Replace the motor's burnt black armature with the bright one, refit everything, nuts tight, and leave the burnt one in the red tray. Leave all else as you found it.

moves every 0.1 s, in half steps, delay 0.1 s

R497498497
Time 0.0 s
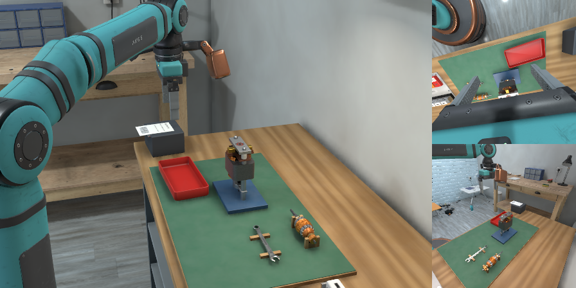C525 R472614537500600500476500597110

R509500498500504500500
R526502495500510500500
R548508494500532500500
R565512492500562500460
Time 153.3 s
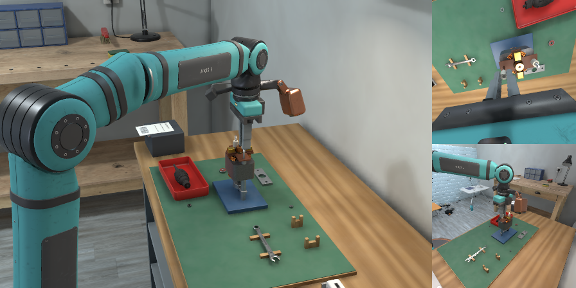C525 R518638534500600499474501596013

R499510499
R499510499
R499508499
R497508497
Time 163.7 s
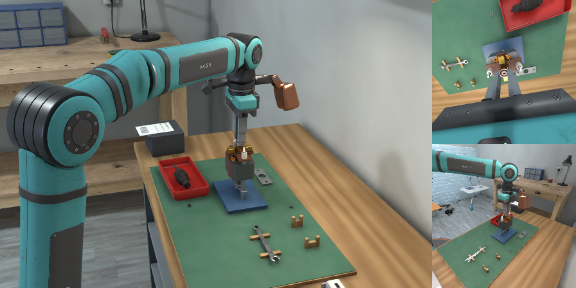C525 R515637543500600500474500596009

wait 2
R497502497
R497508497
R497514497
R499514499
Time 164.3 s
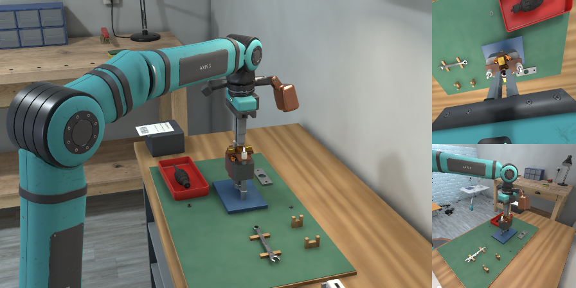C525 R515638543500600500474500596010

R499516499
R499520499
R500522497
R500522497
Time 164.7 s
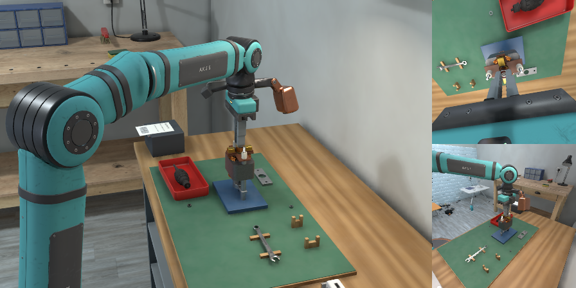C525 R515639543500600500474500596010

R500522497
R499522499
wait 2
R499516499
R499510499
R499504499
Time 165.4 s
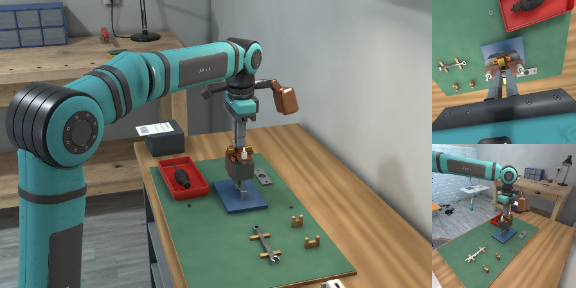C525 R515640542500600500474500596010

R500498497
R500494497
R499492496501500499522
R497492497
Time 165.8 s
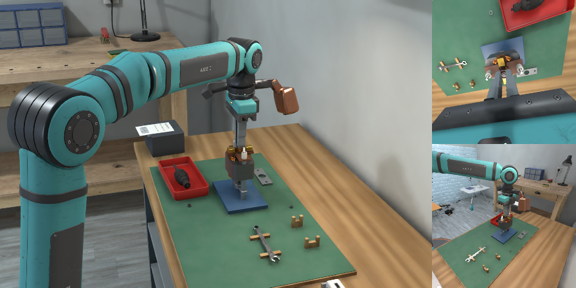C525 R516640543500600500474500596010

hold
hold
hold
hold
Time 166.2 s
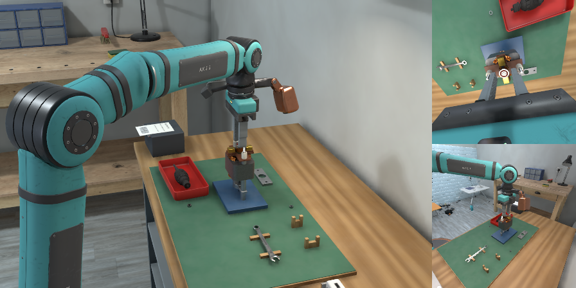C525 R515639543500600500474500596032

R500482500
R505470506
R521462529
R540470556500500500540
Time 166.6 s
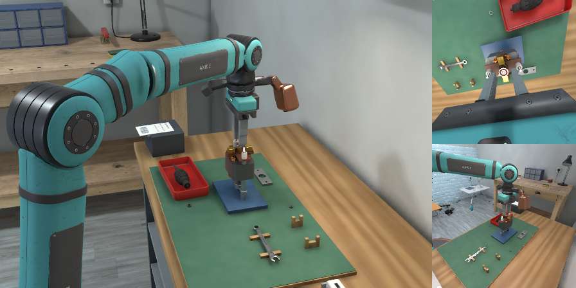C525 R516637543500600500474500596032

R559498582500500500540
R565530592500500500540
R563570586500500500540
R553600573500500500527
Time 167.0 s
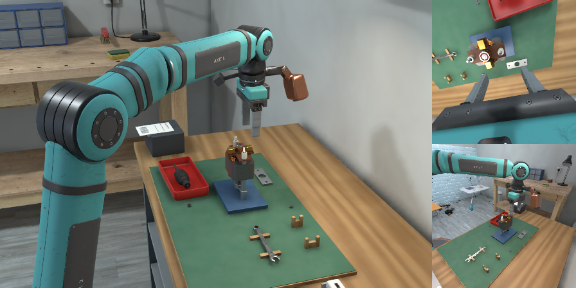C525 R525636556500600500474500596077

R537624553
R525634537
R513630520
R507614510
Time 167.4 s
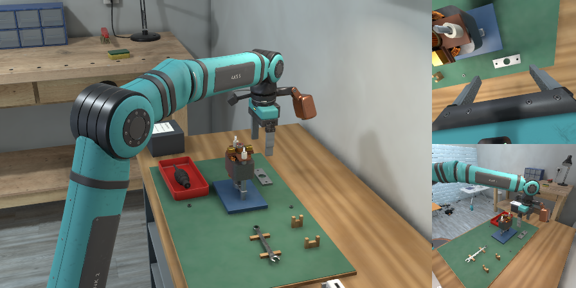C525 R533656567500600499474501596104

R503584503
R500554500
R500526497
hold
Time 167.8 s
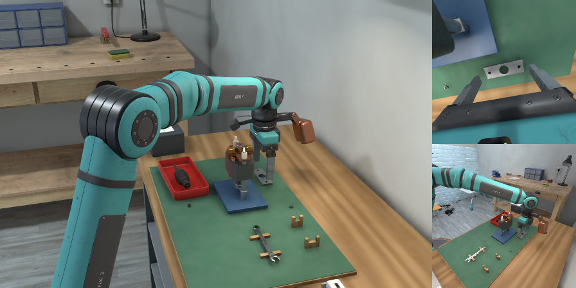C525 R534674569500600500474500596104

R499502499
hold
hold
hold
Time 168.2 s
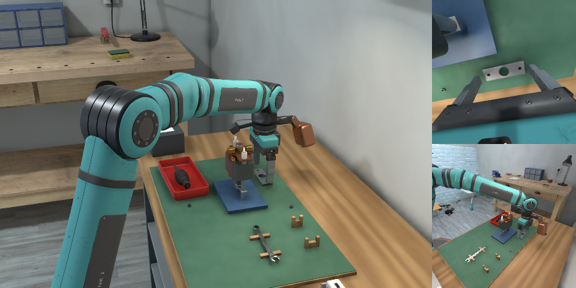C525 R534676569500600500474500596104

R497506497
R497514497
R499520499
R499518499
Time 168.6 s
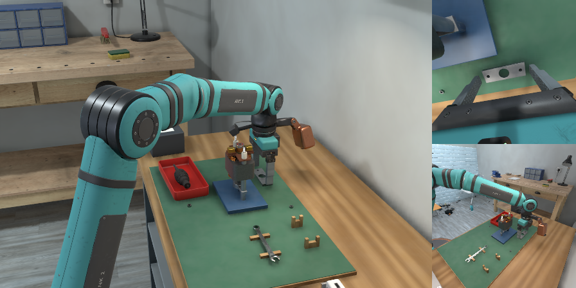C525 R533677569500600500474500596104

hold
hold
hold
R500498497500500500460
R500498497500500500460
